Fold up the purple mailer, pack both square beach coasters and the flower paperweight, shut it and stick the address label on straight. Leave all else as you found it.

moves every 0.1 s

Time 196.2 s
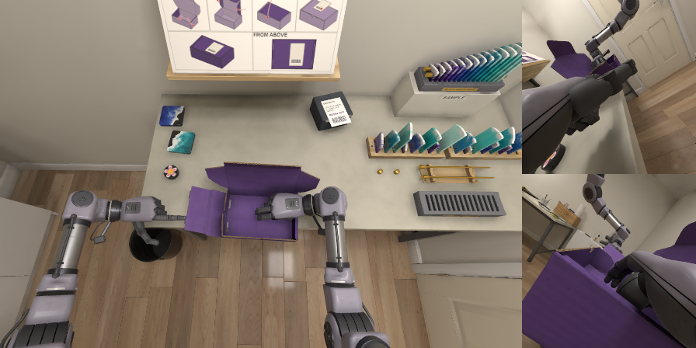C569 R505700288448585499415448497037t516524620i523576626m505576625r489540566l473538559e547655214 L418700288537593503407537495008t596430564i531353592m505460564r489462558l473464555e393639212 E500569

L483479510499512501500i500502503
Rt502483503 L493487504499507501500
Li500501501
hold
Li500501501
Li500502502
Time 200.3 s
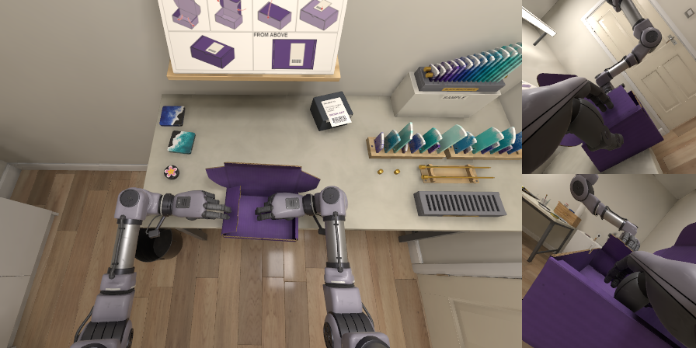C569 R505699288448585499415448497038t516523623i523576626m505576625r489540566l473538559e547655214 L469684286567574498426567502052t515487625i523422625m505418626r489460566l473463559e417651211 E500569

Rt499474500 L518508497500500504500i500496500m500500501
Rt499475500 L513510497500500506500m500501500
L509511497500500507500i500497500m500502500
Rt499477501 L506511497500500511500i500500499
L504511498500500515500i500501500
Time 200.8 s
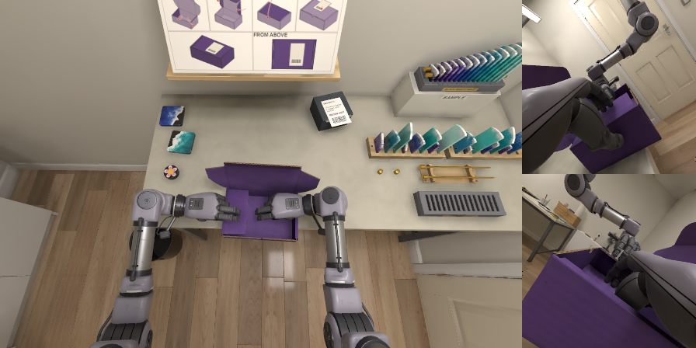C569 R505699288448585499415448497038t516523621i523576626m505576625r489540566l473538559e547655214 L473689286556583499417556502053t515487625i524419625m505419625r489460566l473463559e427654210 E500569

Rt500479502 L503510499500501518500
Rt500480502 L504510499500502520500
Rt500481502 L505508500501503520500m500501500
L505507499501504519500
Rt501481502 L503506499501505518500m500501499
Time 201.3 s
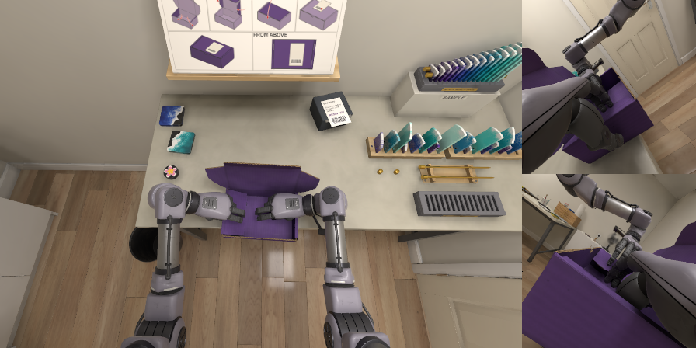C569 R505699288448585499415448497037t516524620i523576626m505576625r489540566l473538559e547655214 L475693286526597498404526507052t515487625i524420625m505419625r489460566l473463559e445655212 E500569

Rt501481502 L501504498501505516500
L500502498501503511500
hold
hold
L499502498m500501501
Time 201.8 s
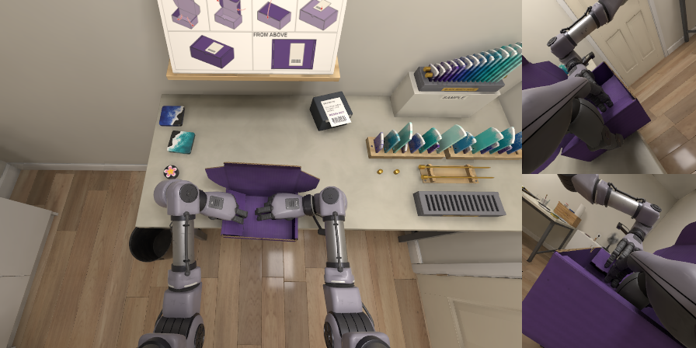C569 R505700288448585499415448497037t516524620i523576626m505576625r489540566l473538559e547655214 L474694286514599499402514511053t515487625i524419625m505419625r489460566l473463559e455654214 E500569

Lt500499500m500500501
Lt500495500m500499501
Rt502481503 Lm500499500
Lt500495500
Lt500496500
Rt502481502 Lt500496500
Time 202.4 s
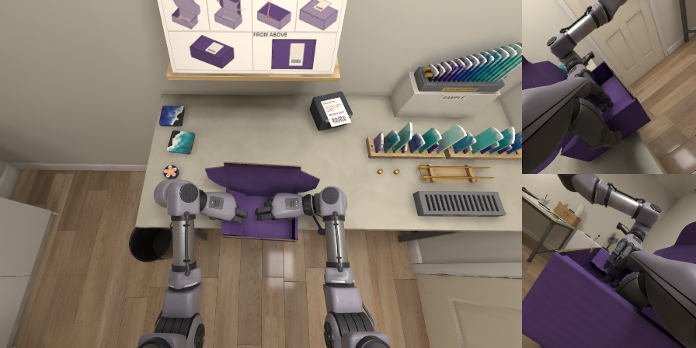C569 R505700288448585499415448497037t516524620i523576626m505576625r489540566l473538559e547655214 L474694286514599499402514511047t515481625i524419625m505418625r489460566l473463559e455654214 E500569

Lt500499500
Lt500494499i500504500m500504500r500500499
Lr500500498l500500499
Lt500494499i500505500l500499498
Lt501493499i500505500m500504499r500499498
L499501498
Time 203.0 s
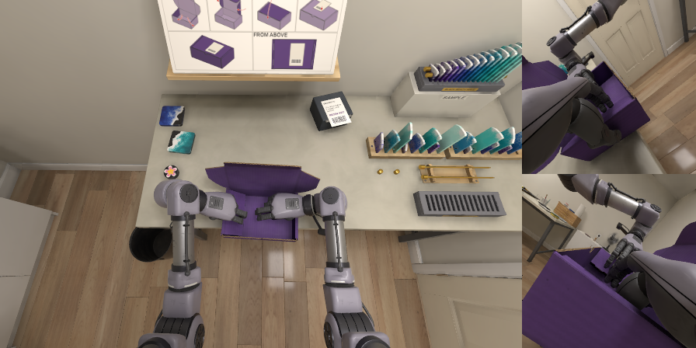C569 R505700288448585499415448497038t516524619i523576626m505576625r489540566l473538559e547655214 L474694286514599499402514511044t515479624i523421626m505420625r489460564l473462558e455654214 E500569

Ll500500499
L498501498t501493499m500503500r500500499
L498501498500501501500
L498501498i500505499
L498501498500500501500i500505499m500504499
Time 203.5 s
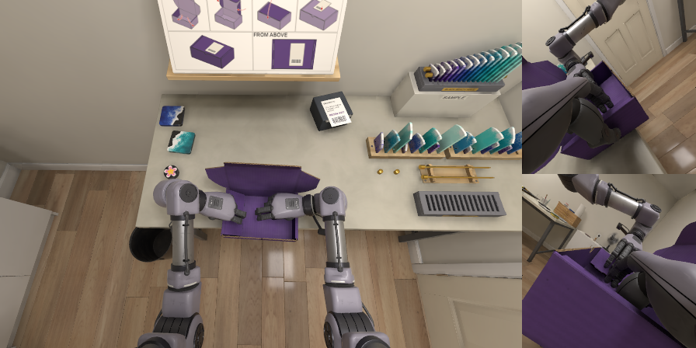C569 R505700288448585499415448497038t516524619i523576626m505576625r489540566l473538559e547655214 L474694286513599499402513511040t515477624i523422626m505422625r489459563l473462557e454654214 E500569

Lt500495499
L498501498t500495499
L497501498i500504500
L497501499500500501500
L497501499i500505500m500503500
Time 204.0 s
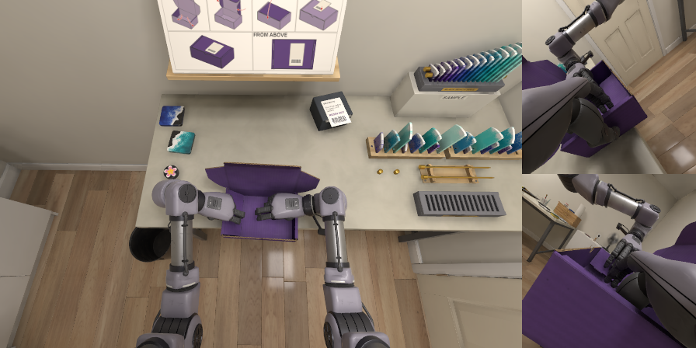C569 R505700288448585499415448497038t516524619i523576626m505576625r489540566l473538559e547655214 L473694286512599499401512511035t515473624i523423625m505424625r489459563l473462557e454654214 E500569

hold
L497501498500500501500i500506499m500503500
Rt502482503 L497501498t500498500m500503499
L497501498t500497500i500504500
L497501499
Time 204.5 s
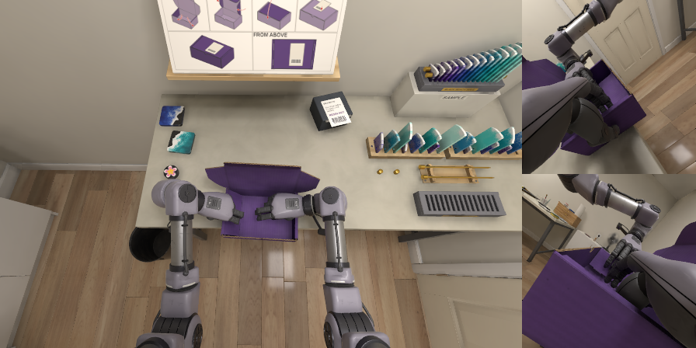C569 R505700288448585499415448497037t516524620i523576626m505576625r489540566l473538559e547655214 L472695286512599499401512511031t515471623i523425625m505425624r489459563l473462557e453654214 E500569

L496501499500500501500t500497500i500504500
Li500505499m500503500
L497500498
Lt500498499m500504500
L497500498499500499500i500505499
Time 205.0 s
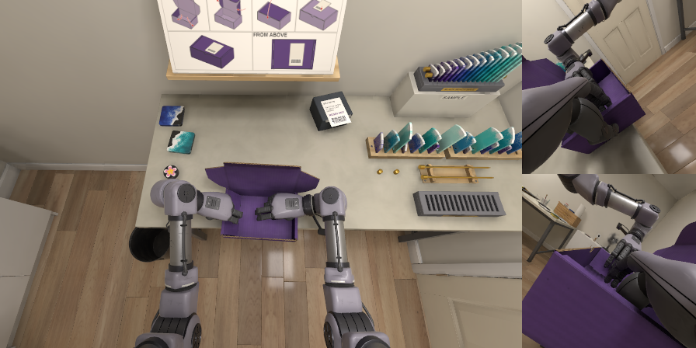C569 R505700288448585499415448497037t516524620i523576626m505576625r489540566l473538559e547655214 L471694286511599499401511511028t515468623i523426625m505426625r489459563l473462557e453654214 E500569

L497501498499500498500
L496500499499500497500
L496500498500500495500
L495499499500500494500
L495500498499500494500
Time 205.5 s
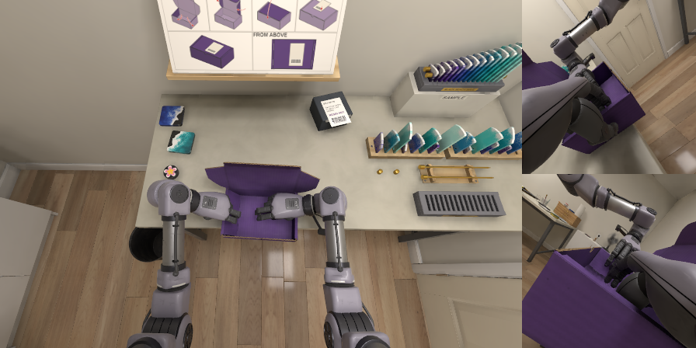C569 R505700288447585499415447497037t516524620i523576626m505576625r489540566l473538559e547655214 L470694286518598498402518511026t515467622i523426625m505427625r489459563l473462557e447655214 E500569

Rt503481503 L495500499499500494500t500499500m500503499
L495500499499500494500t500498500i500505500m500504499
L495500498499500496500t500497500i500506500r500500499l500500499
L497500498t501496499m500505499
Lt501495499i499508499m500506499r500500499
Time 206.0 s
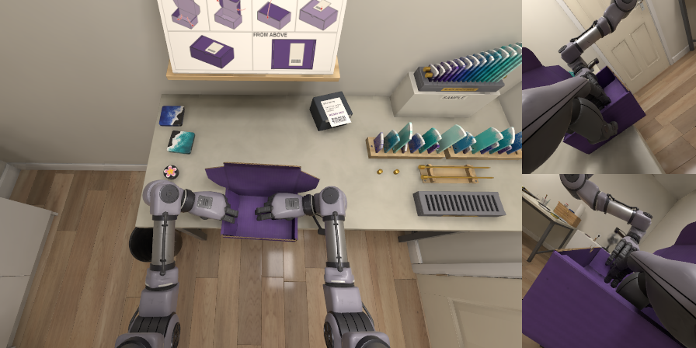C569 R505700288447585499415447497037t517524620i523576626m505576625r489540566l473538559e547655214 L470694286526597497404526511022t515464622i523427626m505428625r489459562l473462556e441655214 E500569

R499501498500500500500 L499500498t501494498i499508498m500507498r500500499l500500499
Lt500494498i499509498m500507498
Rt501483502 Lt500493498i499509498m500507498r500500499
Lt501493498
Rt499486501 Lt501491497i499507498m500506498r500499499l500499499
